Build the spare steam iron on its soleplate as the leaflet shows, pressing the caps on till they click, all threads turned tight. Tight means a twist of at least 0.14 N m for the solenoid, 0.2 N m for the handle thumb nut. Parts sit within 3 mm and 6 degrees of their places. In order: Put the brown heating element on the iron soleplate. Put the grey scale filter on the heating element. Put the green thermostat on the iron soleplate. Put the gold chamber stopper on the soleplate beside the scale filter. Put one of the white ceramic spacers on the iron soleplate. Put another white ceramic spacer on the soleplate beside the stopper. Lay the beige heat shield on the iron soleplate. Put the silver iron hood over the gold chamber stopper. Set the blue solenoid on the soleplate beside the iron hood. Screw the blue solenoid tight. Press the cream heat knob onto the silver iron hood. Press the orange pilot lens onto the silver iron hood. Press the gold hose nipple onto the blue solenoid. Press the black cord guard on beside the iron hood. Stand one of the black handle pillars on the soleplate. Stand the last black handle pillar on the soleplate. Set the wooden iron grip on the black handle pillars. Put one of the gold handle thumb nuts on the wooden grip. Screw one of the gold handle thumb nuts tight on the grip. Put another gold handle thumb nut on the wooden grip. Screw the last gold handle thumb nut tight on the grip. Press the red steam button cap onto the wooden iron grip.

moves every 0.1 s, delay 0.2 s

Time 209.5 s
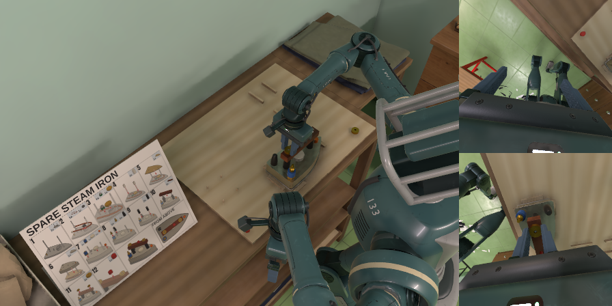C553 R546806487500600501443499582023e598754540 L531779386501600500529500596110e546713312

R499501500499556501500e502497500
R499501500499555501500
R499501500499555501500
R499501500499555501500
R499501500499556501500e500497499
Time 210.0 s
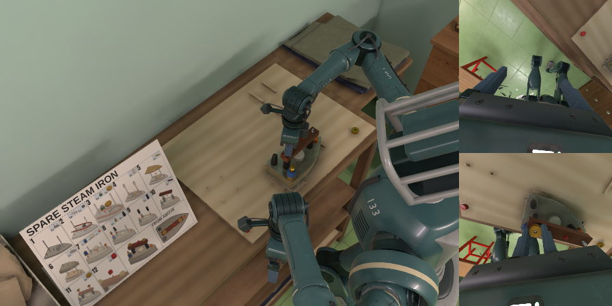C553 R546806487499600500553500585023e598753540 L531779385501600500529500596110e546713312

R499501500499555500500
R499501500499555501500
R499501500499556501500
R499501500499556500500e500497499
R500501500500551500500
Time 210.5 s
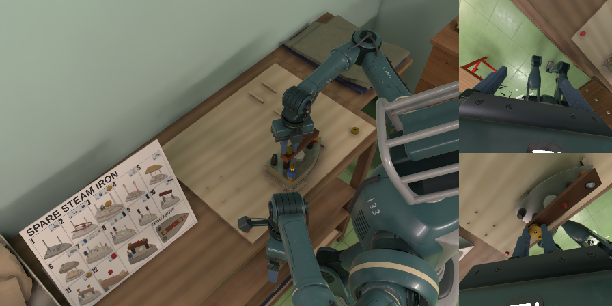C553 R546806487499600500600501506023e598752540 L531779386501600500529500596110e545713312

R500501500500531500500
R500501500500511500510
hold
hold
hold
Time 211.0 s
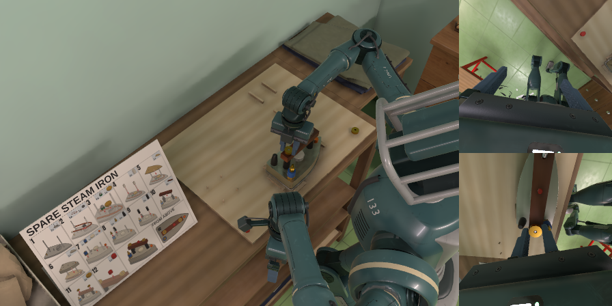C553 R546806486499600500590501457033e598751540 L531779386501600500529500596110e546713312

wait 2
R500499500500477501500
R500499500500454501500
R500499500500446500500
R499500500500445500500e500500500
R499500500501444500500
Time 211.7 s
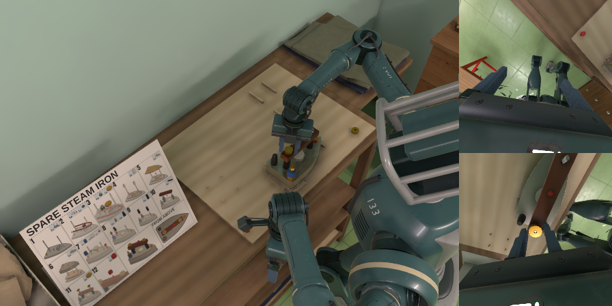C553 R546806486498600500600502501033e599753540 L531779386501600500529500596110e546713312

R500500500501445500500
R501500500500445500500
R500500501500445500500e502500501
R500500500501445501500
R500500499501445501500
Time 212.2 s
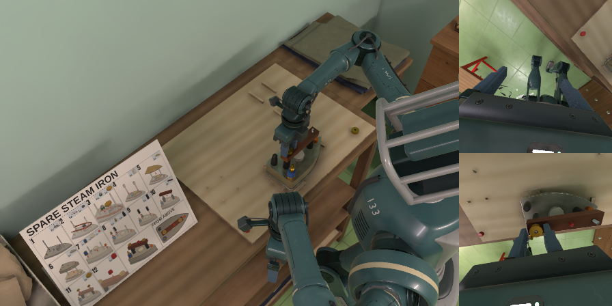C553 R546806487499600500548501588033e599753540 L531779386501600500529500596110e546713312

R500500500500445500500
R500500500500445500500e500501500
R500500500501445500500
R500500500501445500500
R500501500500445500500e499500499
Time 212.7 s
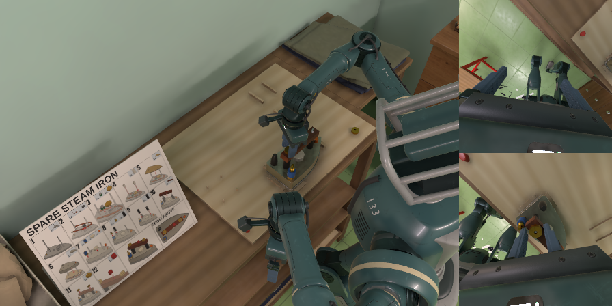C553 R546806486499600500447500585033e598754540 L531779386501600500529500596110e546713312

R500500501500445500500
R500500501500445501500
R500500500501445501500
R500500499501445500500
R500500499501445500500e500498500
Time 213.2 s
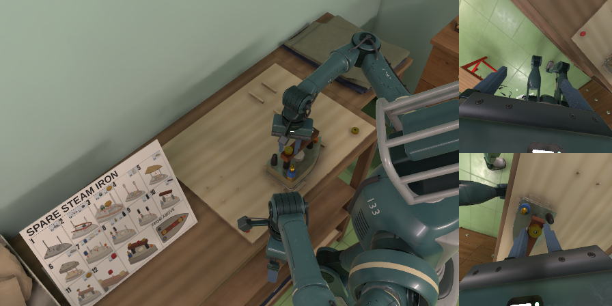C553 R546806487498600500400498496033e599755540 L531779386501600500529500596110e546713312

R500500500500445500500
R500500500500445500500
R500500500501445500500
R500500500501445500500
R500500500501445500500e501499501
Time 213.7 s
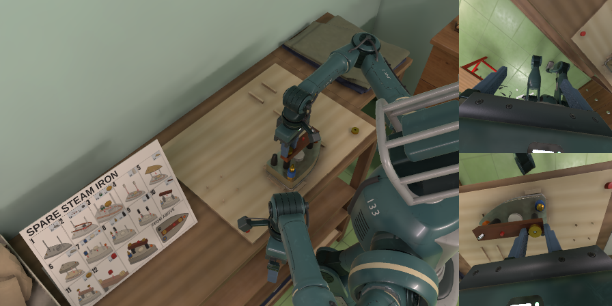C553 R546806486499600499455499411033e598756540 L531779386501600500529500596110e546713312

R500500500501449500480
R500500500500469500500
R499500500500489500500
hold
R500500500500504500500
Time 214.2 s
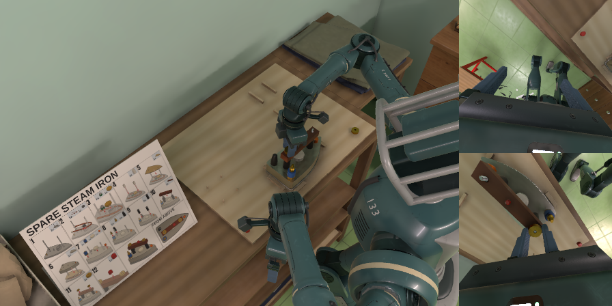C553 R546806487499600500534500406023e598756540 L531779386501600500529500596110e546713312

R500500500500524500500
R500500500499545500500
R500500500499553500500e501496500
R500500500499554500500
R500500499499556500500
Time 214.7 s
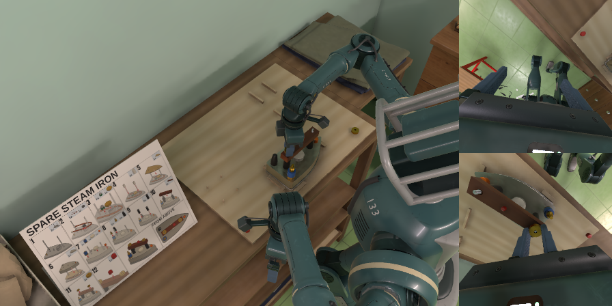C553 R546806487499600500489500401023e598756540 L531779386501600500529500596110e546713312

R500500499499556500500
R500500499499555500500
R500500499498555501500e501497499
R500500499498555501500
R499500499499555501500
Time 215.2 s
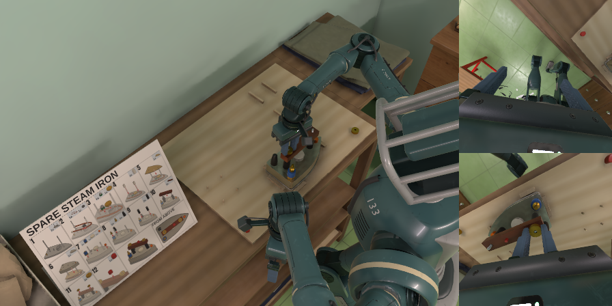C553 R546806487499600501408500461023e598755540 L531779386501600500529500596110e546713312

R499500499499555500500
R499500499499556501500e500497499
R499500499499556501500
R499500499499555501500
R499500499499555501500
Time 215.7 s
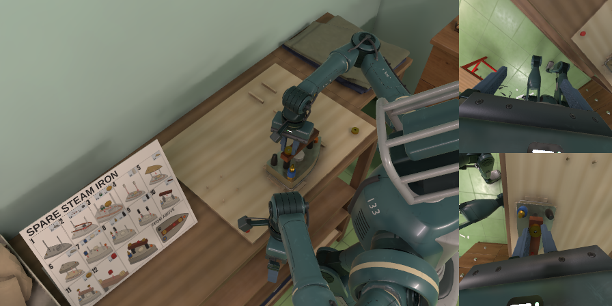C553 R546806487499600500421499561023e598754540 L531779386501600500529500596110e546713312

R499500499499555501500e500497499
R499500499499555501500
R499500500499555501500
R499500500499555501500
R499501500499555501500e502496500
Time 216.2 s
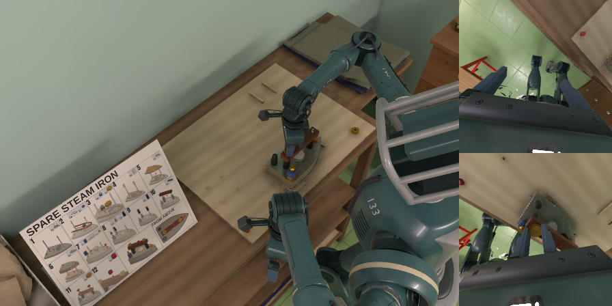C553 R546806487499600501514500599023e598753540 L531779386501600500529500596110e546713312

R499501500499555501500
R499501500499556500500
R499501500499556500500
R499501500499555501500
R499501500499555501500e503497501
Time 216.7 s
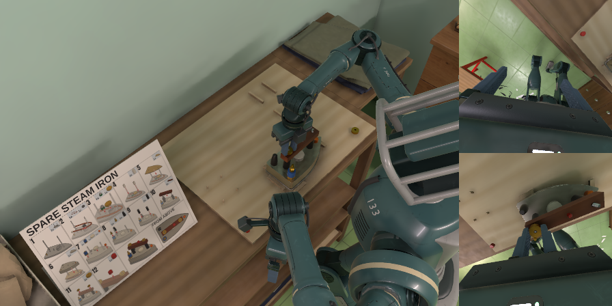C553 R546806486499600501593500536023e598752540 L531779386501600500529500596110e546713312

R499501500499551501500
R499501500499532501500
R500501500499511501510
hold
R500500500500500500500
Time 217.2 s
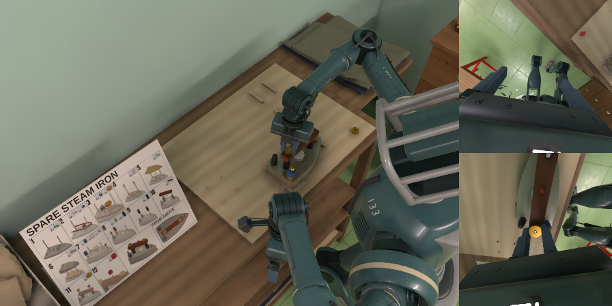C553 R546806486499600500591501458023e599752540 L531779386501600500529500596110e546713312

hold
hold
hold
R500500500500476500500
R500500500500453500500
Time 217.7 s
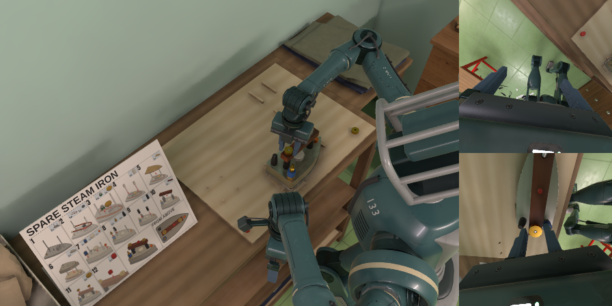C553 R546806486499600500590501457033e599752540 L531779386501600500529500596110e546713312

R500500500501446500500e499501500
R500500500501445500500
R500500500500444500500
R500501500500445500500e500501500
R500500500500445501500
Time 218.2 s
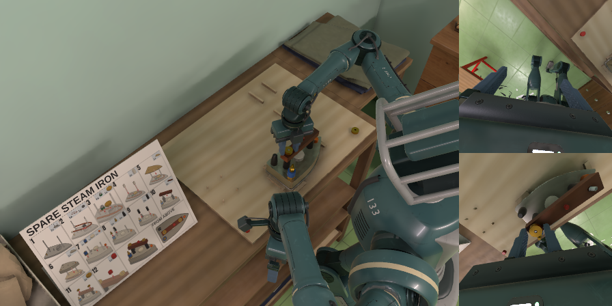C553 R546806486499600500585501552033e598753540 L531779386501600500529500596110e546713312

R500500500501445501500
R500500500501445500500
R500500500500445500500e499499499
R500500500500445500500
R500500500500444501500
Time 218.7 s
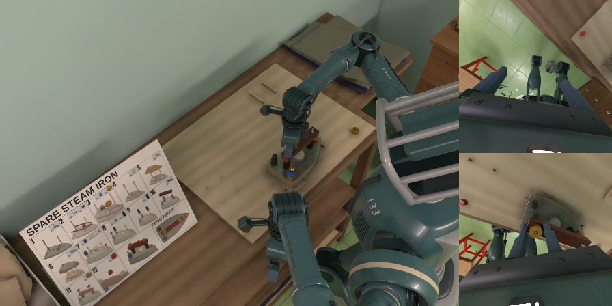C553 R546806486499600500497500600033e598754540 L531779386501600500529500596110e546713312

R500500500500444500500
R500500500501445500500e498500499
R500500500501445500500
R500500500500445500500
R500500500500445500500
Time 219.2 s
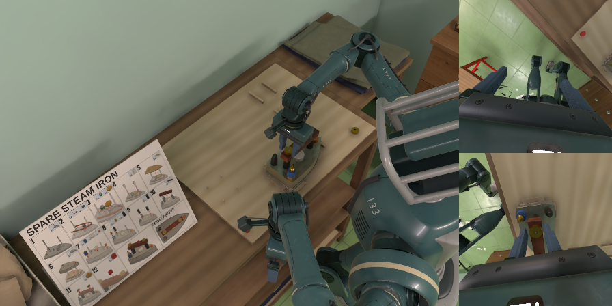C553 R546806486499600500411499546033e598754540 L531779386501600500529500596110e546713312

R500500500500445501500e500499499
R500500500500445500500
R500500500501445500500
R500500500501445500500
R500500500500445500500
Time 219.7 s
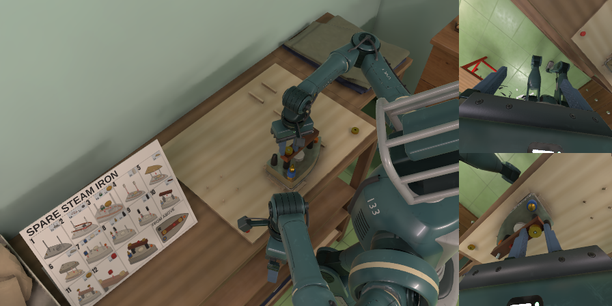C553 R546806486499600500416499446033e598755540 L531779386501600500529500596110e546713312

R500500500500445500500e502499501
R500500500500444500500
R500500500501445500500
R500500500501449501480
R500500500500468500500
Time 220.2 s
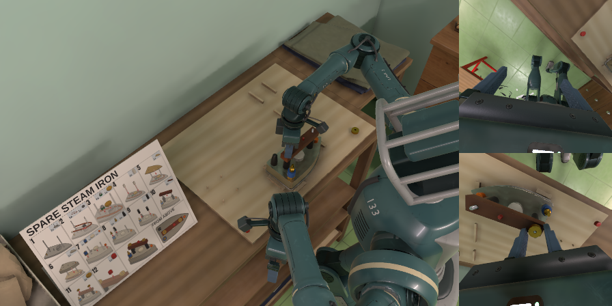C553 R546806486499600500506500400033e598756540 L531779386501600500529500596110e546713312

R500500500500489500500
hold
R500500499500504500500
R500500500500524500500e500497500
R500500500500544500500
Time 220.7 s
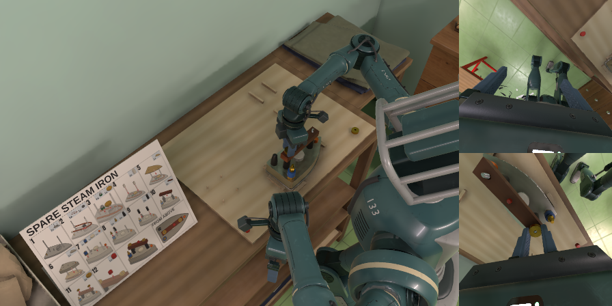C553 R546806487499600500527500404023e598757540 L531779386501600500529500596110e546713312

R500500499499553500500
R500500499499554500500e501496500
R500500499499554500500
R500500499499555500500
R500500499499555500500
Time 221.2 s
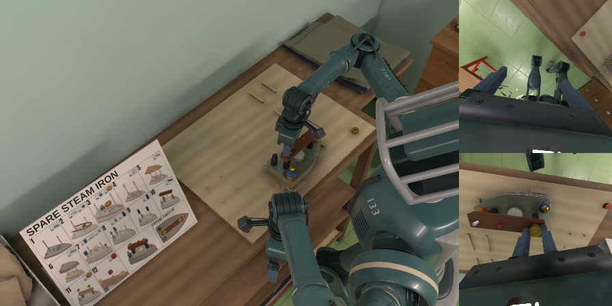C553 R546806487499600501441500419023e598755540 L531779386501600500529500596110e546713312

R500500499498554500500
R500500499498554501500
R499500499499555501500e501497500
R499500499499555500500
R499501499499555500500
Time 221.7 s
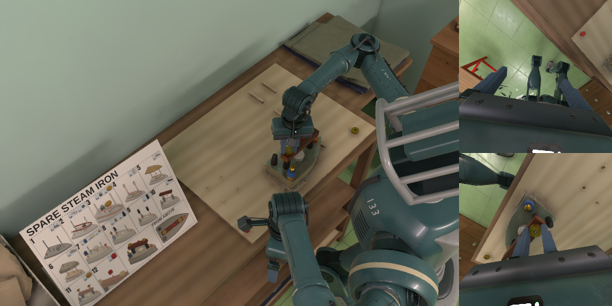C553 R546806487499600500400499510023e598755540 L531779386501600500529500596110e546713312

R499501499499555501500
R499501499499554501500e501498500
R499501499499555500500
R499501499499551500500
R499501499499531500500
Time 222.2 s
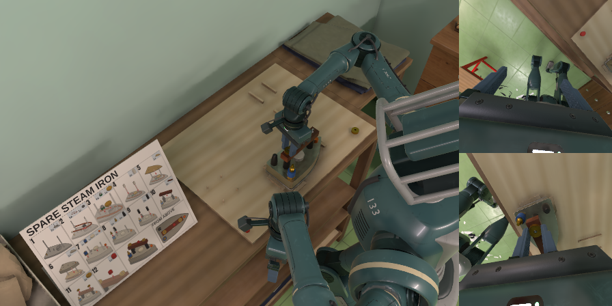C553 R546806487499600500459499591023e598754540 L531779386501600500529500596110e546713312

R499501499499511501500
hold
hold
R499500499499517500500e502497501
R499500499499534500500
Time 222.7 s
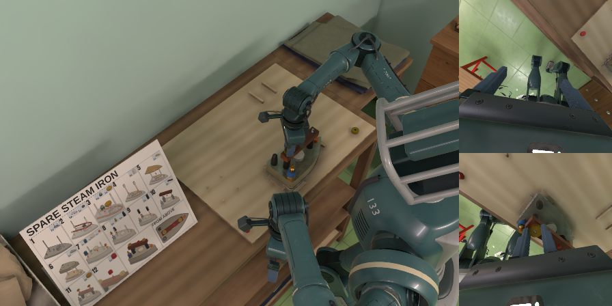C553 R546806487499600500486499599023e598754540 L531779386501600500529500596110e546713312

R499500499499540500500
R499500499499541500500
R499500500499541501500
R499500500499538501500e503497501
R499500500499525501500
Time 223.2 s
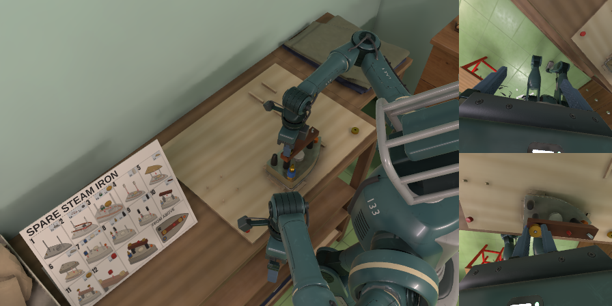C553 R546806487499600501555500584023e598753540 L531779386501600500529500596110e546713312

hold
hold
hold
R499500500499515500500
R499500500499526500500
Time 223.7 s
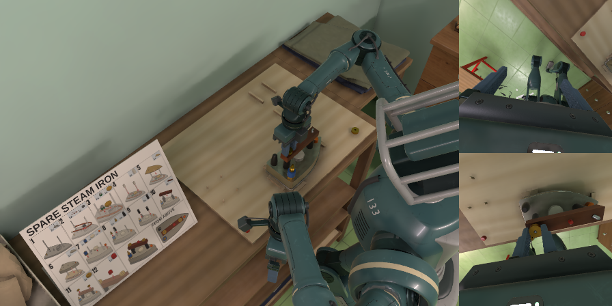C553 R546806487499600500571500570023e599753540 L531779386501600500529500596110e546713312

R499500500500519501500
R499500500500508501500
hold
hold
R499500500500502500510
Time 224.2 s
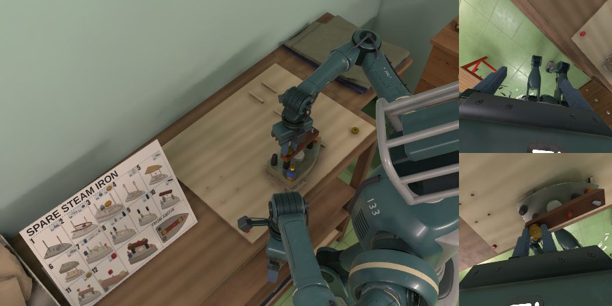C553 R546806487499600500586501552023e599753540 L531779386501600500529500596110e546713312

hold
hold
hold
hold
hold
hold
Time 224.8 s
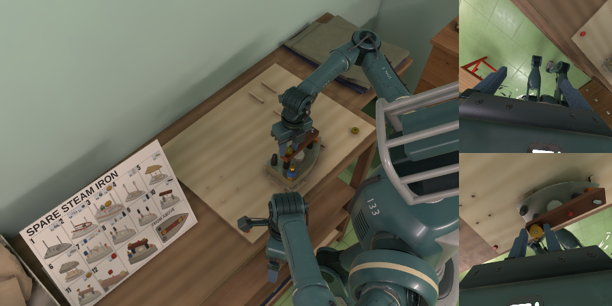C553 R545806486499600500586501550033e598753540 L531779386501600500529500596110e546713312

R501493500
R503485502500498500500
R510482507499494500500
R519484514500489500500
R529491521500482500500
R537499526500477500510
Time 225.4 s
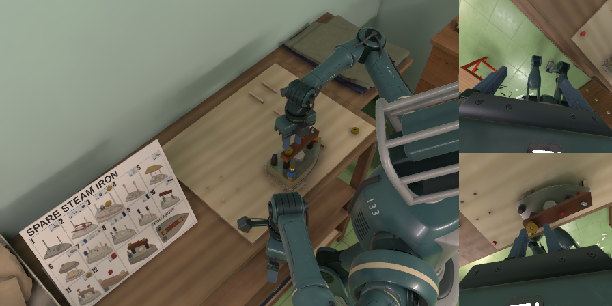C553 R550799490499600500581501558033e605751542 L531779386501600500529500596110e546713312

R541504529500475500500
R542506530500475499500
R541508530500475499500
R540511529501475499500
R540515528501476500500
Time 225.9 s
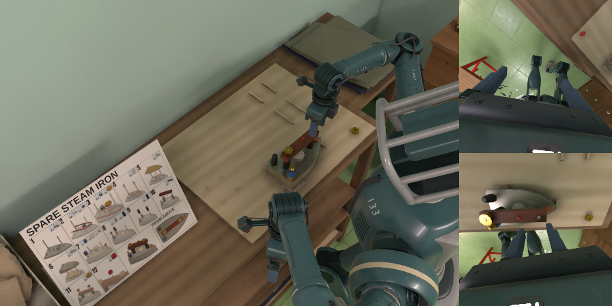C553 R572801506499600499547501588043e637759542 L531779386501600500529500596110e546713312

R539518528500476500500e558516475
R538521528500476499500e553516472
R536523528501477499500
R536524527501478500500
R536525526500478500500
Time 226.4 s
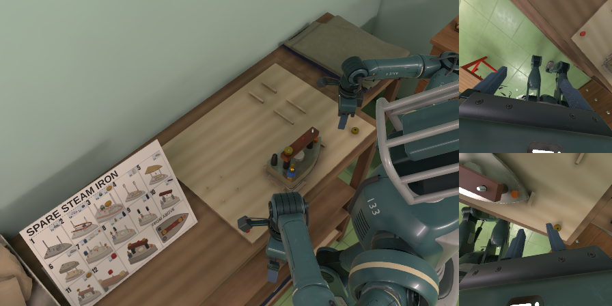C553 R593812522500600500504500600043e667766529 L531779386501600500529500596110e545713312

R530528521500481500500e527503473
R522529517501485500500e517503481
R513525510501491499500e508501491
R505518503
R501510500
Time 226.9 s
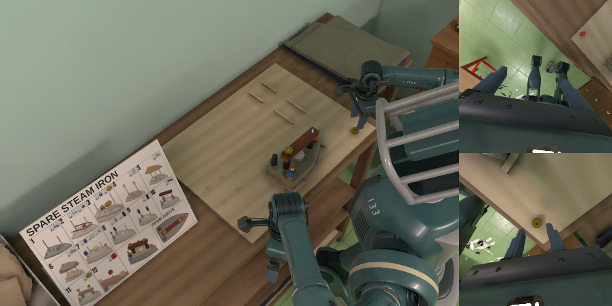C553 R608827532500600500473500596043e681768516 L531779386501600500529500596110e546713312

hold
hold
hold
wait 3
R500507501
R500514501
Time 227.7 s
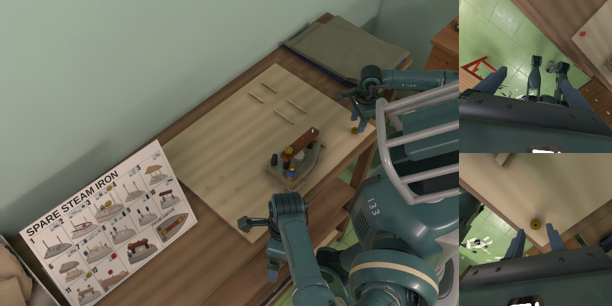C553 R608829532501600500473500596043e681768516 L531779386501600500529500596110e546713312

R500517500
R500514500500499501470
R500509500
hold
hold
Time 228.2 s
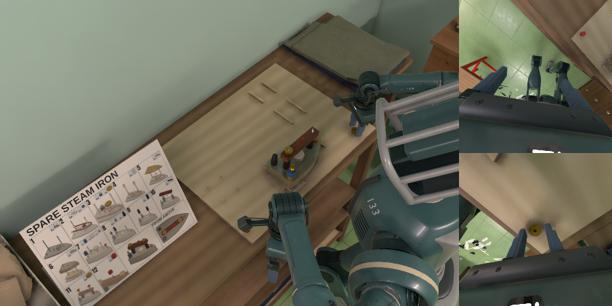C553 R608837532500600500472500596029e680767517 L531779386501600500529500596110e546713312

hold
R500500500
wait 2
R499493500e500504499
R497485499500498500500
R489479494500490500500
R479475489500481500500
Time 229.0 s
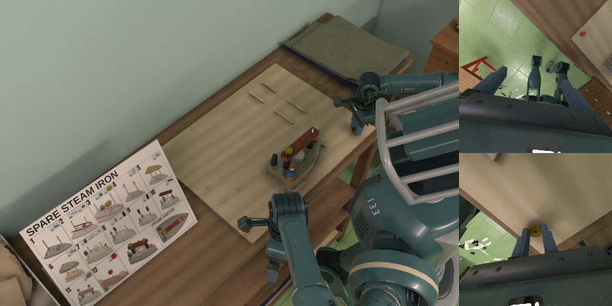C553 R608835533500600500472500596024e680768517 L531779386501600500529500596110e546713312

R471472485500474500500
R467472482500470500500e471499527
R466472482500468500500e465500528
R466471482500468500500
R466471482500469500500
